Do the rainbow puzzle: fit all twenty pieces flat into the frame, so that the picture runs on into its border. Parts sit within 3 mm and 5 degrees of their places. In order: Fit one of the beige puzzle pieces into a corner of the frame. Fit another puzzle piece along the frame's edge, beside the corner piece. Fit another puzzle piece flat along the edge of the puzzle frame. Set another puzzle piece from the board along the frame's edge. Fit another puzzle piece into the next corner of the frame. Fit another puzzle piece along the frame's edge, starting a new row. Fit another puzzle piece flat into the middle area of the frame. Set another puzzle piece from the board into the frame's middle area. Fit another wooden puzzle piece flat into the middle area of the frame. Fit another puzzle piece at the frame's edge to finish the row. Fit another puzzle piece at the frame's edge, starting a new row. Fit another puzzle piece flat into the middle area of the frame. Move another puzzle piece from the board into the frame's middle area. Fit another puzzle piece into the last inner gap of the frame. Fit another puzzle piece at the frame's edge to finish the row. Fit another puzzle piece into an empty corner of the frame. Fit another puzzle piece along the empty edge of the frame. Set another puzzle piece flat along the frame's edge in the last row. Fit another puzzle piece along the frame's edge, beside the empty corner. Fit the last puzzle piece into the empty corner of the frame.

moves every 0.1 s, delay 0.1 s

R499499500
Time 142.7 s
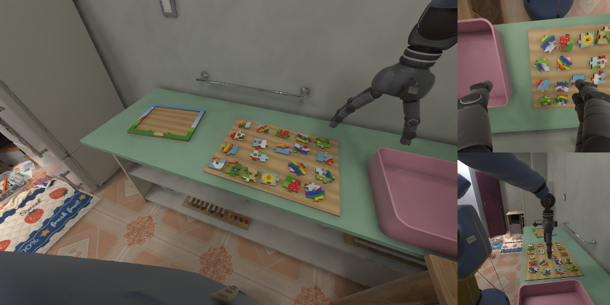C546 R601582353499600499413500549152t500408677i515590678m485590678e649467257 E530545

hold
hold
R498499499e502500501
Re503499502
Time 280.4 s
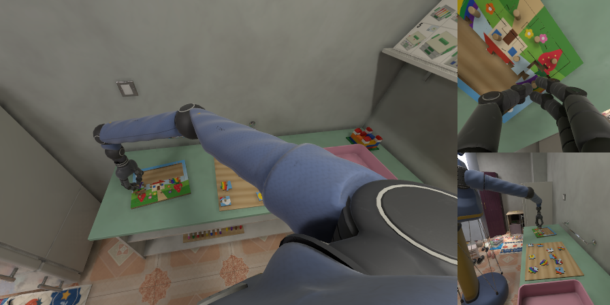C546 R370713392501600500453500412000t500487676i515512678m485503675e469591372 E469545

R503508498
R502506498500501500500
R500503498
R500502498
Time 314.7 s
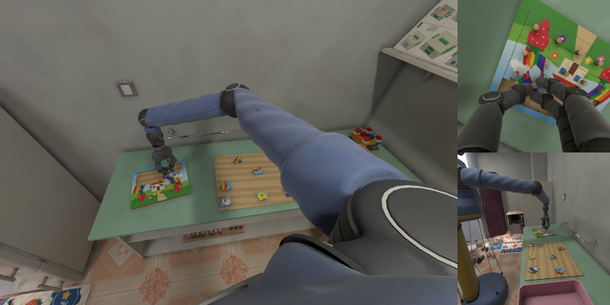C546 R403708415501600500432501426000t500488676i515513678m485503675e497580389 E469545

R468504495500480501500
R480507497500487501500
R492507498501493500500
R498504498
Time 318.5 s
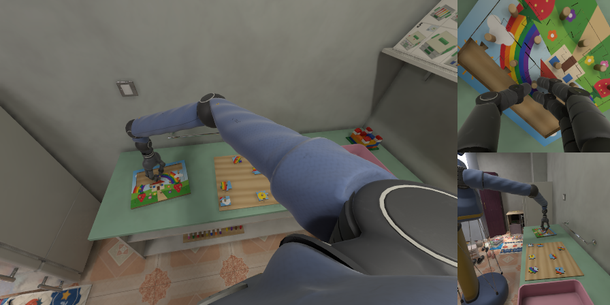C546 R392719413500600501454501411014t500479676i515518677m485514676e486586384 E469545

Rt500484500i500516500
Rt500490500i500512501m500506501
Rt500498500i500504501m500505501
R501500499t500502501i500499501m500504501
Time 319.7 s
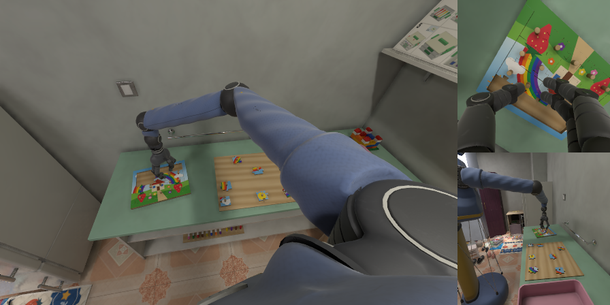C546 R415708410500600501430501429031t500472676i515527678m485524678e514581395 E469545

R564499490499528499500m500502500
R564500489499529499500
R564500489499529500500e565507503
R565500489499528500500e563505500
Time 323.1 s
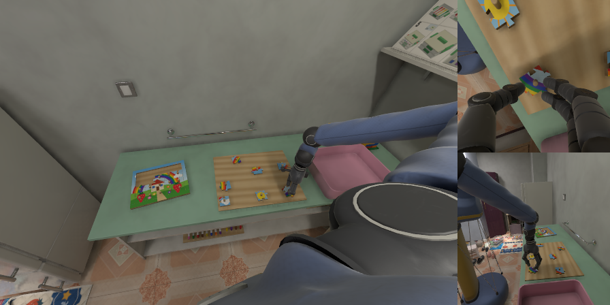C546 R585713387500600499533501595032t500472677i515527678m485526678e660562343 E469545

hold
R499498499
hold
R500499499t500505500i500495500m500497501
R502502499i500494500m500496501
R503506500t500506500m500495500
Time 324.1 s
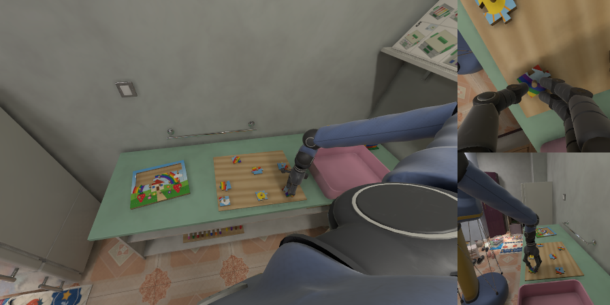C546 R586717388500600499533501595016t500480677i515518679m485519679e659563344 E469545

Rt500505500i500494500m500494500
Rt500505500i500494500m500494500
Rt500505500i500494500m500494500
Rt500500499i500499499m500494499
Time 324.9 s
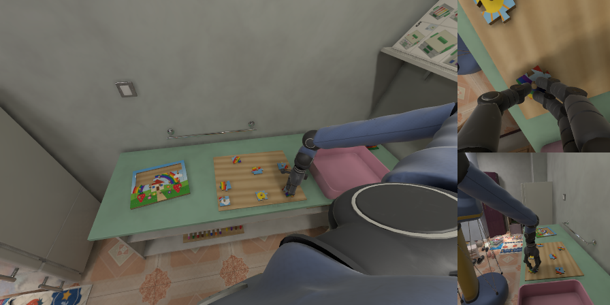C546 R586717388500600499533501595001t500486676i515512678m485508677e659563344 E469545

Rm500498499
Rt500506498
Rt500503499i500495498m500503501
hold
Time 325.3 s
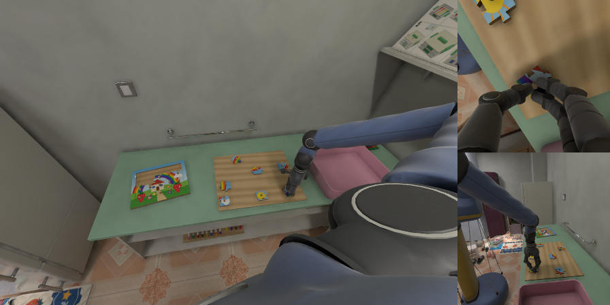C546 R586717388500600499533501595000t500487676i515512678m485505676e659563344 E469545

R500497499
R500490499m500501501
R496481499500499500500
R483477500501495500500
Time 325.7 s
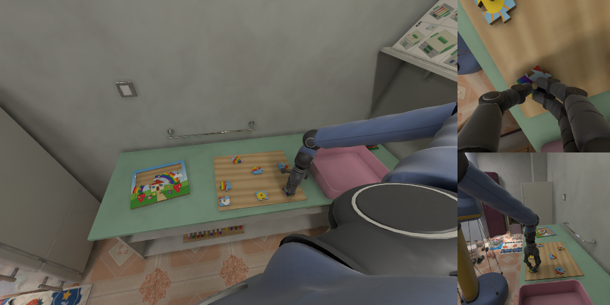C546 R586715388500600499532501595001t500487676i515513678m485508677e660562343 E469545

R468477502500489500500
R452485505500483499500t500504499i500494498m500499500
R440494507500479499500t500505498i500493497m500498499e468519538
R435498507500476500500t500506497i500492497
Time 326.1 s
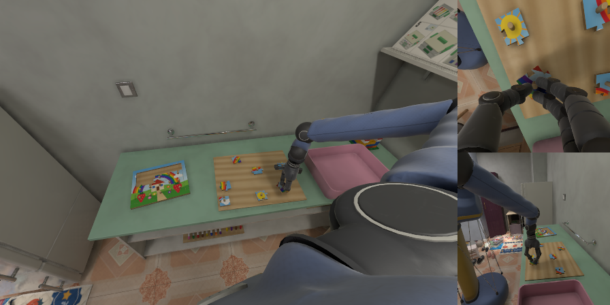C546 R573707389500600500517500598001t500487676i515513678m485508677e656565349 E469545

R430497507500473500500t500503499i500494498m500501500
R432498505500473499500t500504498m500501500
R435499505500473499500i500493497m500500501
R435498506500474500500i500494498e451516536
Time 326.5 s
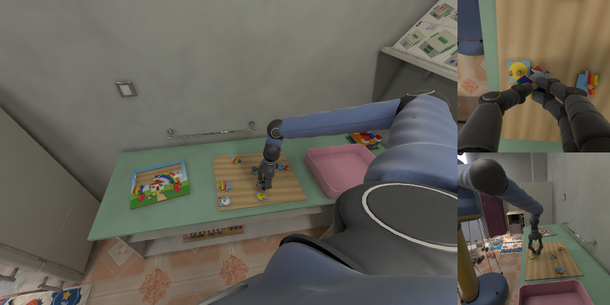C546 R541707392500600499474501597000t500487676i515513678m485508676e632576370 E469545

R435498506500474500500i500493498m500499500e449513534
R436498505500474500500t500506498i500492497m500499499e447513531
R436499505501474500500m500498499e446513528
R436498506501474500500t500508497i500491497m500498499e444511526
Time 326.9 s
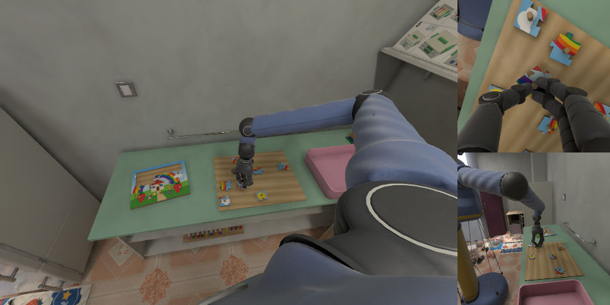C546 R517708395501600499442501581000t500487676i515512679m485507677e614581381 E469545

R435498506501474500500i500490496m500498499e441508524
R435498505500474500500
R435497506500473500500t500508497i500489496m500498499
R436498506501473500500
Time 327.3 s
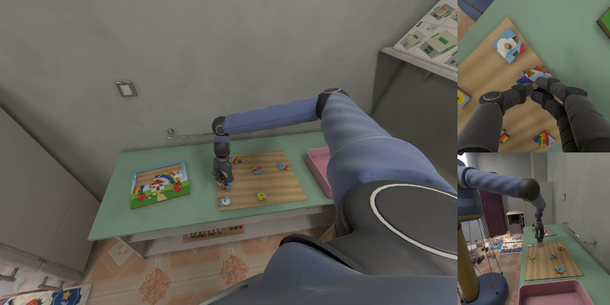C546 R488708397501600499414501552000t500488676i515513679m485505676e588585392 E469545

R436498505501474501500e439502512
R436498505501474501500
R436498506501474500500
R436498506500474500500
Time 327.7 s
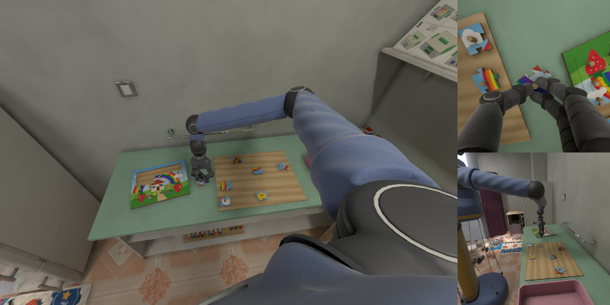C546 R457708401501600500400501508000t500488676i515513679m485504675e553586398 E469545

R435497506500474500500e436497500
R436498505501474501500e435494498
R436498505501474501500
R437498506501474500500
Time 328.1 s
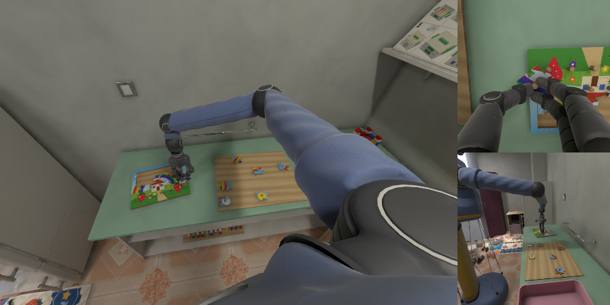C546 R432708403501600499404501473000t500488676i515513679m485504675e532584397 E469545

R436498505501473500500
R436498505501473501500
R437498505501474501500
R444499505501476501500e435494475
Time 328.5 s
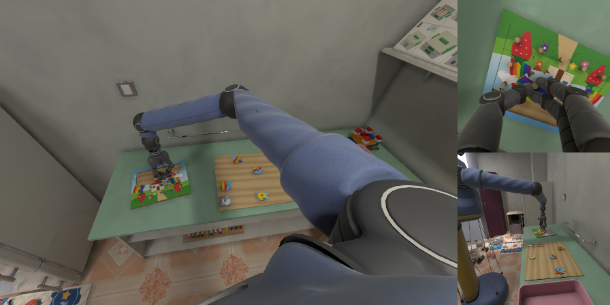C546 R400707407501600499426500433000t500488676i515513679m485504675e495581388 E469545

R452500504501478501500
R463503504502482501500
R474507502502487500500
R487508500501492500500
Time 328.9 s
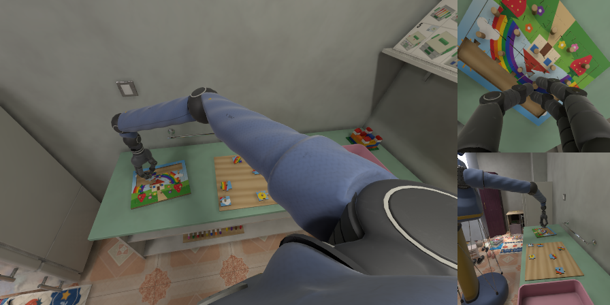C546 R382709409500600500448500415000t500488676i515513679m485504675e478580380 E469545

R496507499501496501500t500506498m500501501
Rt500505498i500490496
Rt500502499i500493497m500503501
hold
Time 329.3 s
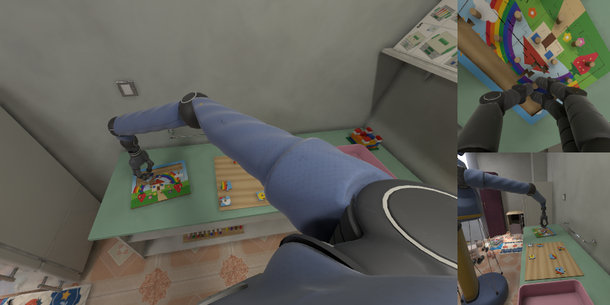C546 R378712409500600500455500411000t500488677i515512679m485505676e473582377 E469545

hold
hold
hold
hold
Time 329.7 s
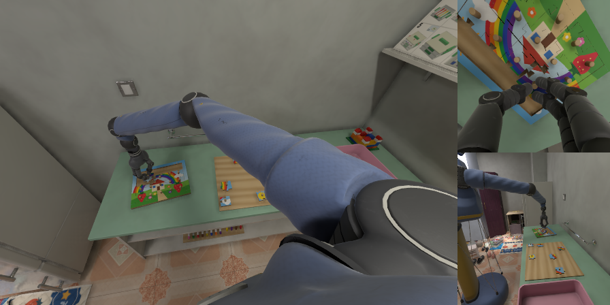C546 R378712409500600501455500411000t500487677i515512678m485507676e474582377 E469545

hold
R501499499
R502499499
hold
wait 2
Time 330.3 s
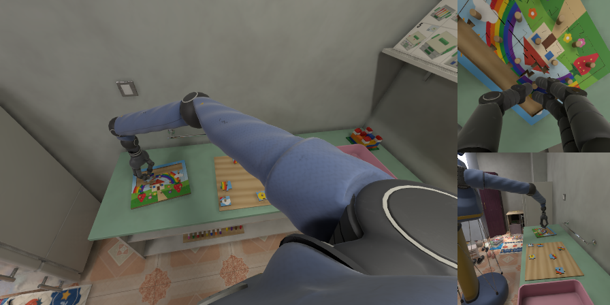C546 R379712409500600501455500411000t500487677i515512678m485507676e474582377 E469545

R501503497500496500500
R501507496500493500500
R502508497500494500500
R502507498500497500500
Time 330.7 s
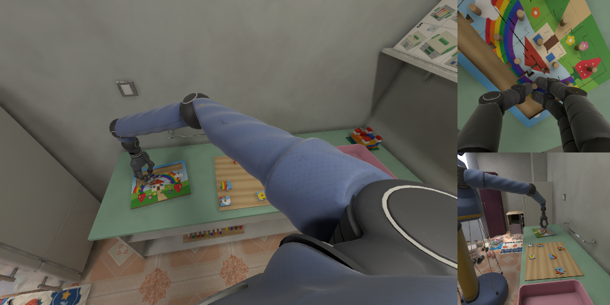C546 R379715409500600500462500408000t500487677i515512678m485507676e474583377 E469545

R501506498
R500504498500499500500
R500503498
R500503498
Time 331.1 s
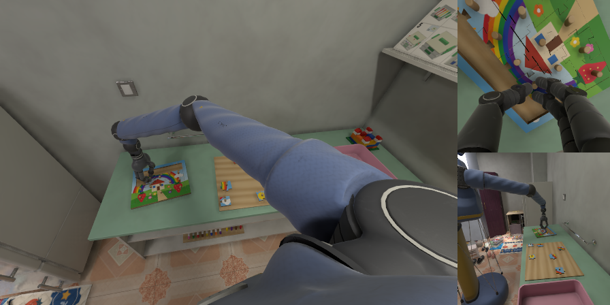C546 R380717408500600500463500407000t500487677i515512678m485507676e473585376 E469545

R500502498
R500502498
hold
Rt500505498
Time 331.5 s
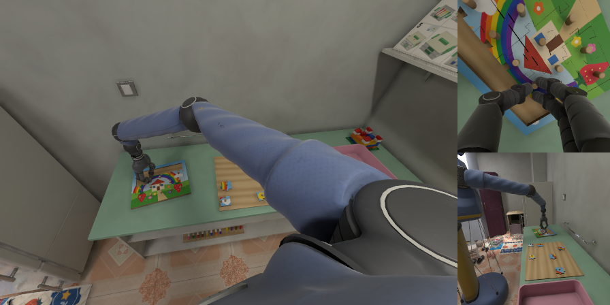C546 R380719408500600500463500407000t500487677i515512678m485507676e473585376 E469545

R500500499t500506498i500493498m500499500
Ri500492497
Rt500505498i500494498
Rt500501499i500498499
Rt500499500i500501500m500502500
Rt500497500i500502500m500503500
Rt500496500i500504500m500505500
Rt500495500i500505500m500505500
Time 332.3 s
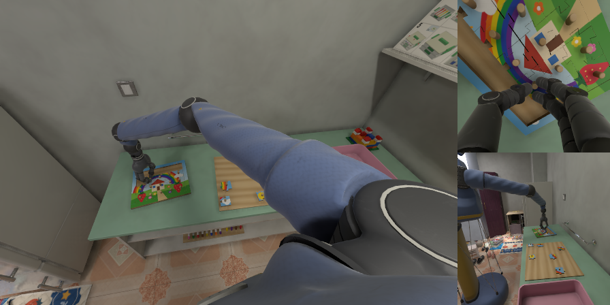C546 R380719409500600500463500407002t500486676i515513678m485508676e473585376 E469545

Rt500486500i500514500m500515501
Rt500483500i500517500m500515501
Rt500483500i500516500m500513501
Rt500488500i500512500m500507501
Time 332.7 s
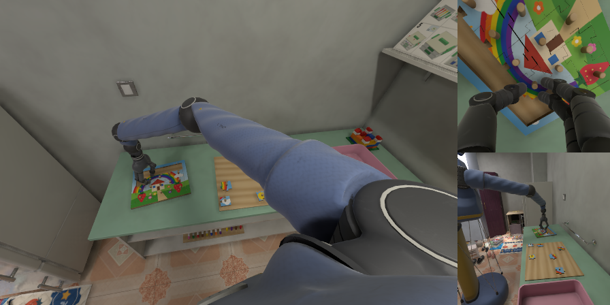C546 R380719408500600500463500407028t500472676i515525677m485521677e473585376 E469545

hold
R501499499t500501501i500500501m500502501
R501498500
R501491500i500497501
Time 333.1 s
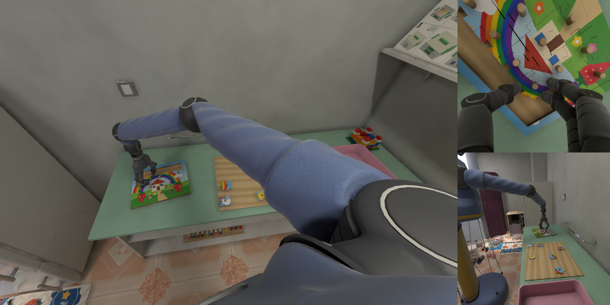C546 R380719409500600500463500407040t500466677i515532678m485525678e473585376 E469545

R502482500t500505500i500496500
R512474502t500502500i500499500m500500499
R526473506t500506499i500496499m500497499
R541481512t500502500i500499500m500499500
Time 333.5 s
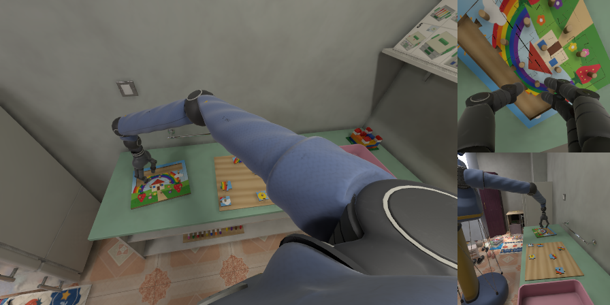C546 R386709411500600501463501407035t500470677i515529678m485525678e482579383 E469545

R551492514500501499500t500505499i500496500m500498500e544492522
R556498515t500501500i500499500m500501500e546493521
R555498515i500499500m500502500
R555499515499500500500t500499500
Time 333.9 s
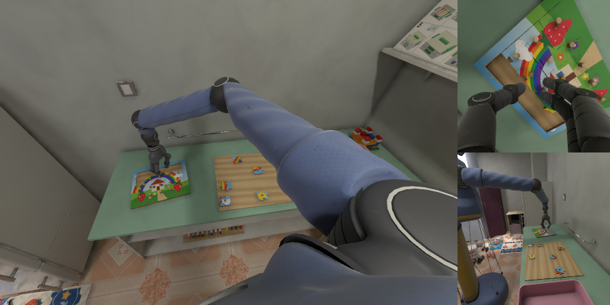C546 R406707417500600501462501407030t500473676i515526678m485524678e498575391 E469545

R556499516499501500500
R556499516
R556499515e545496509
R556499515e544495507
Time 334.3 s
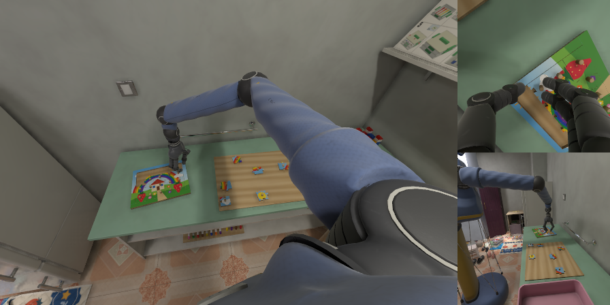C546 R430707424500600501461500408031t500472676i515526678m485526678e522573398 E469545

R555498515e544496505
R555498516500501500500e545497503
R555498516e545497501
R555499515e541497500
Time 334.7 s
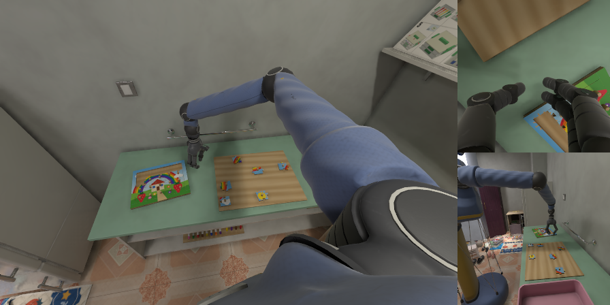C546 R458708432500600501461500408031t500472676i515526678m485526678e549570401 E469545

R555499515
R555498516
R556498515500501499500
R556499515e538498494
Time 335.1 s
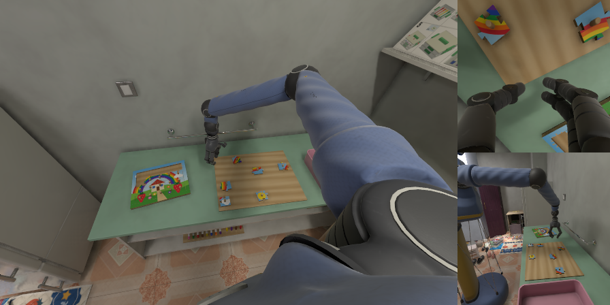C546 R482708440500600500460500408032t500472676i515526678m485526678e568568399 E469545

R555499515e536495493
R551499514
R545500512500501500500
R535504509
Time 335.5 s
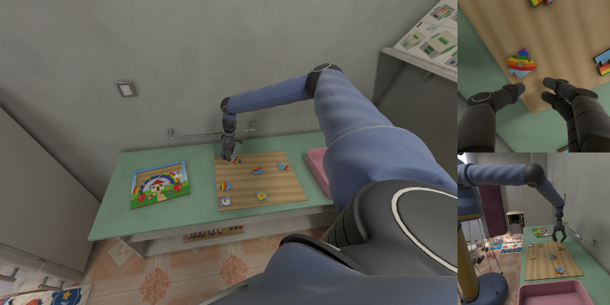C546 R502708446500600500460500409032t500472676i515526678m485526678e580566397 E469545

R525507507
R513508503
R504506500
R500502499
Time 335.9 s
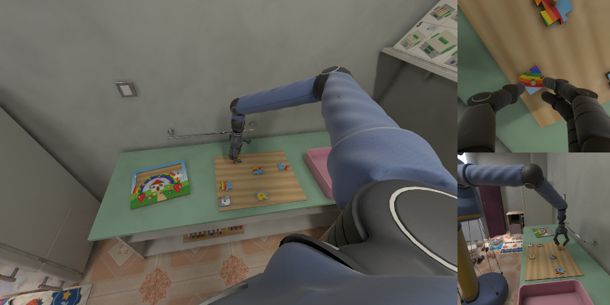C546 R511712449500600500459500409032t500472676i515526678m485526678e587568395 E469545

hold
hold
hold
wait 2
R498498499
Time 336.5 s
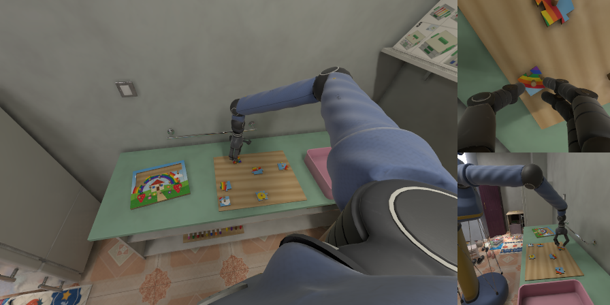C546 R512713449500600500459500409032t500472676i515526678m485526678e587568395 E469545

hold
hold
hold
R499503500t500504500i500496500m500496500
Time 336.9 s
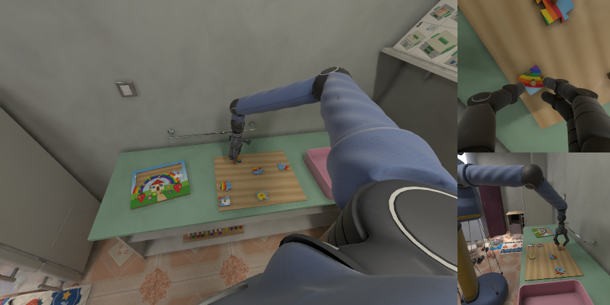C546 R511713449500600500459500409032t500472676i515526678m485526678e587568395 E469545

R498507501
R497509501i500496500m500496500
R498509499t500504500i500496500m500496500
R499506498t500504500i500496500m500496500
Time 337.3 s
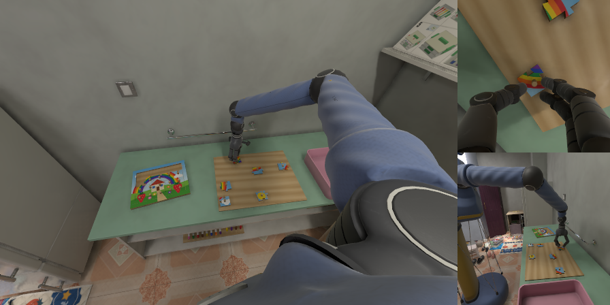C546 R510716450500600500459500409024t500476676i515523678m485523678e585570395 E469545

R500502499i500496500m500496500e495501501
Rt500504500i500496500m500496500
Rt500504500i500496500m500496500
Ri500496500m500496500
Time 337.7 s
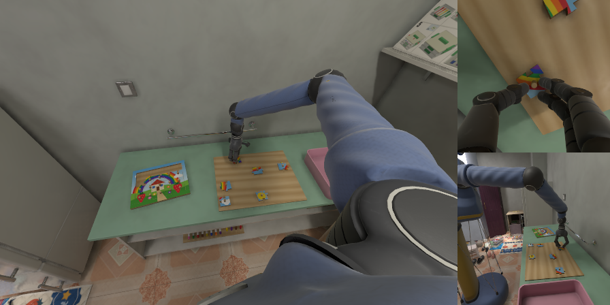C546 R510718450500600500459500409014t500481676i515518678m485518678e584570396 E469545

Rt500504500i500496500m500496500
Rt500504500i500496500m500496500
Ri500496500m500496500
Rt500504500i500495500m500496500
